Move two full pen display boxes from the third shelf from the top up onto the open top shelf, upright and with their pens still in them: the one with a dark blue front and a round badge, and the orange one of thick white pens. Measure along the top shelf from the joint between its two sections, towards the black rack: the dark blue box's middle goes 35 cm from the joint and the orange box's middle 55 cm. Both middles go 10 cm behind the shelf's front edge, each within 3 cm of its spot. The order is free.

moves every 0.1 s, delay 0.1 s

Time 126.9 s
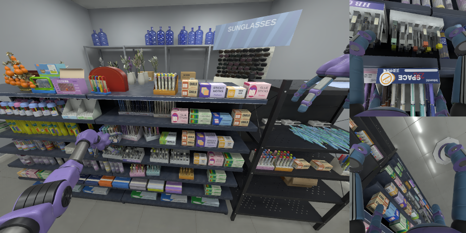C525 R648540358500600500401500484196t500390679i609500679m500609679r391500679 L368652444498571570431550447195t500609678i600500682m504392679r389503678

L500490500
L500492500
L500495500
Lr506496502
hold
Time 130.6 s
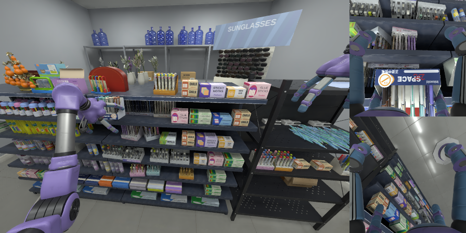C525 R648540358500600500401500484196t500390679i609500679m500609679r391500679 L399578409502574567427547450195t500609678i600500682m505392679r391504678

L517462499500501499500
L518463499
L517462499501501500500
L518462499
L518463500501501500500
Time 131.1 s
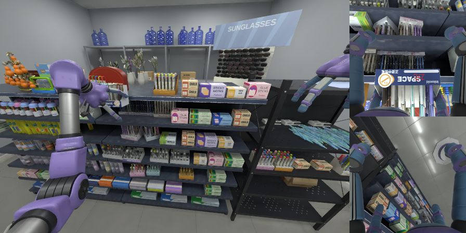C525 R648540358500600500401500484196t500390679i609500679m500609679r391500679 L409558409503574568427548451195t500609678i600500682m505392679r391504678

L520466505
L521472511501501500500
L522484520501502500500
L521495527
L520500531501502500500
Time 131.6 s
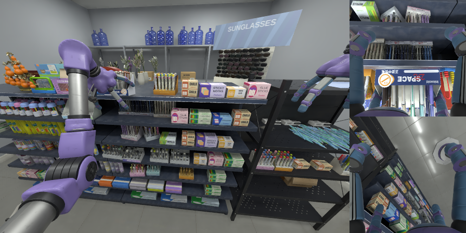C525 R648540358500600500401500484196t500390679i609500679m500609679r391500679 L420545415505574567426548453195t500609678i600500682m505392679r391504678

L521500531
L518500530
L515501530502501500500
L511502529
L509503528
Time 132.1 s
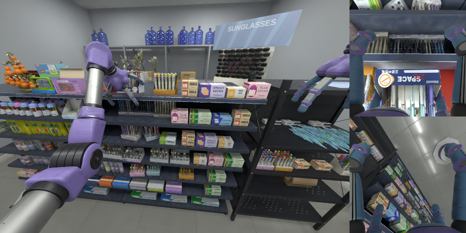C525 R648540358500600500401500484196t500390679i609500679m500609679r391500679 L429545432507574567425548455195t500609678i600500682m505392679r391504678

L507503527503500500500
L506503527
L505503527503500500500
L505503526503500500500
L504505521503500500500
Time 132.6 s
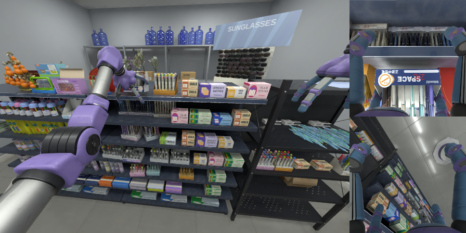C525 R648540358500600500401500484196t500390679i609500679m500609679r391500679 L433547446507573568425549456195t500609678i600500682m505392679r391504678

L503507515
L501509510
L501508506502500500500
L500509504502500500500
L500508503
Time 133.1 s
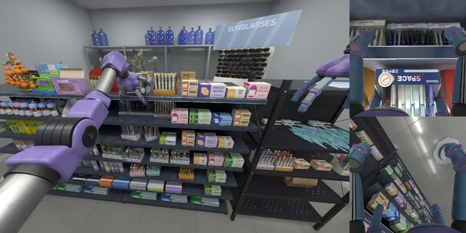C525 R648540358500600500401500484196t500390679i609500679m500609679r391500679 L435551452507572570424549457195t500609678i600500682m505392679r391504678

hold
L500501500
L500501500
hold
hold
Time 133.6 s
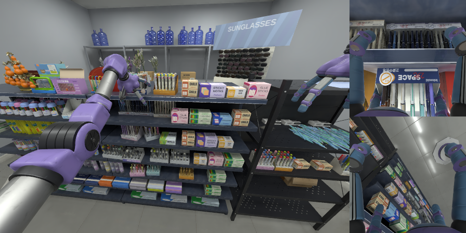C525 R648540358500600500401500484196t500390679i609500679m500609679r391500679 L435553453507571570424550458195t500609678i600500682m504392679r390504678

hold
hold
L500503500t500501500i501500500m496503501r504496502
L500505499t500508496i512500495m496495497r496496498
L500506498t500518490i524500487m496484490r485497491
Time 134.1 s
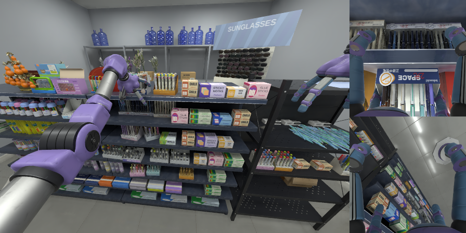C525 R648540358500600500401500484196t500390679i609500679m500609679r391500679 L435553453507571571424550458195t500610678i601500682m504391679r389503677

L499507499t500519487i528500484m497480487r482498488
L499506499m498482488r484499489
L499505497m499490493r491499494
L499503489m500497498r497500498
L498499480
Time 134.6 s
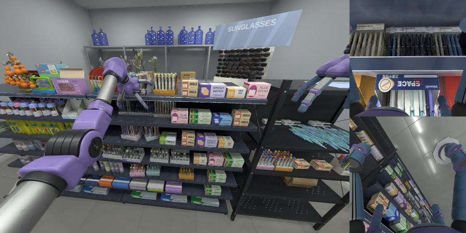C525 R648540358500600500401500484196t500390679i609500679m500609679r391500679 L434556451507571570424550458195t500630664i630500666m500370665r369500665

L497498473501500500500
L497498469501499500500
L495501466501499499500
L494503464501500499500
L490508461502501500500
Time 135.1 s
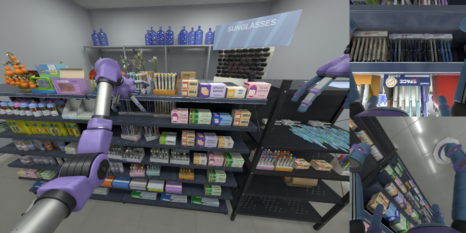C525 R648541358500600500401500484196t500390679i609500679m500609679r391500679 L432556435507568573425552458195t500630664i630500665m500370665r369500665

L488515461502501500500
L485527467502501500500
L483538477501501499500
L484547489500501499500
L485550497500502500500
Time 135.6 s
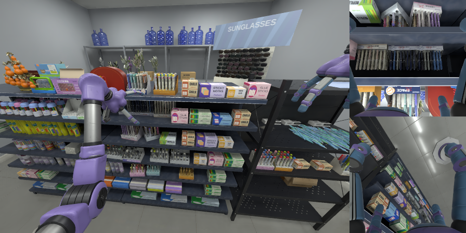C525 R648540358500600500401500484196t500390679i609500679m500609679r391500679 L425569419508565576425554462195t500630664i630500665m500370665r369500665

L485552500501502500500
L484552500
L485552501501501500500
L485551501501502500500
L485552500501502500500
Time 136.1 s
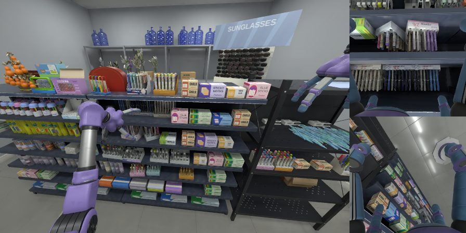C525 R648540358500600500401500484196t500390679i609500679m500609679r391500679 L417596419510563577424555465195t500630664i630500665m500370665r369500665

L485551500501501499500
L485551500502501499500
L485551501502502500500
L485552501
L486550502501501500500
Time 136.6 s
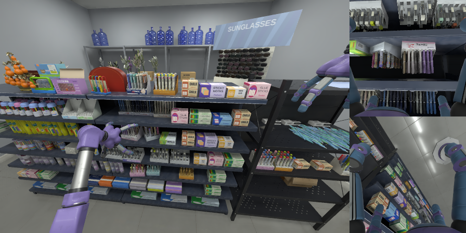C525 R648540358500600500401500484196t500390679i609500679m500609679r391500679 L409624419513562578423556469195t500630664i630500665m500370665r369500665

L487547506501502500500
L488544511501502500500
L490539516501501500500
L492535519501501500500
L493530522501502500500
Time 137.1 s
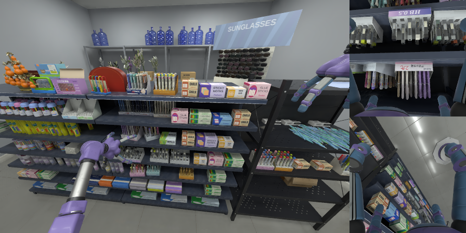C525 R648540358500600500401500484196t500390679i609500679m500609679r391500679 L403648425516561578422556472195t500630664i630500665m500370665r369500665

L494528523500502500500
L494527524500501500500
L495526523500501500500
L496522519500501500500
L497515514
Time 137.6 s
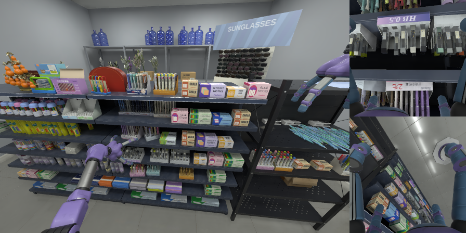C525 R648540358500600500401500484196t500390679i609500679m500609679r391500679 L400663437519560577422557475195t500630664i630500665m500370665r369500665

L499507508
L500502503
L500499501500500500500
hold
hold
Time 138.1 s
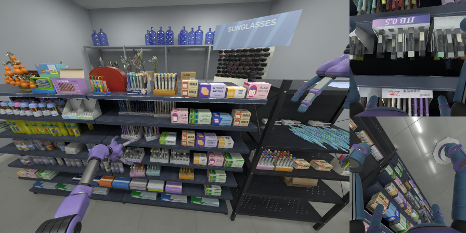C525 R648540358500600500401500484196t500390679i609500679m500609679r391500679 L399666440519560578421557475195t500630664i630500665m500370665r369500665

L503501506
L505502512
L505502515
L505502515
L505502514
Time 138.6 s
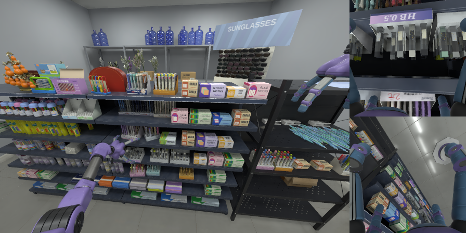C525 R648540358500600500401500484196t500390679i609500679m500609679r391500679 L401667445519560578422557476195t500630664i630500665m500370665r369500665

L504502512500499500500
L502501507
hold
hold
hold
L500500500t500495504i494500504m500506504r506500504
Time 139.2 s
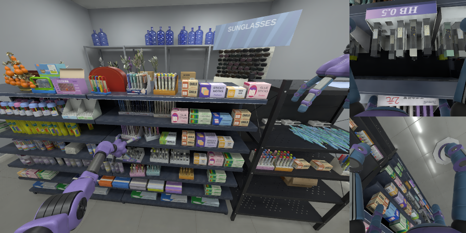C525 R648540358500600500401500484196t500390679i609500679m500609679r391500679 L402668449519560578422557475195t500630664i630500665m500370665r369500665

L500499500t500489509i488500509m500512509r512500509
L500498500t500489509i488500509m500512509r512500509
L500498499t500490507i487500508m500512508r499500498
L500499499t500491506i493500504m499508505
L500499500t500498501i494500503m499509505
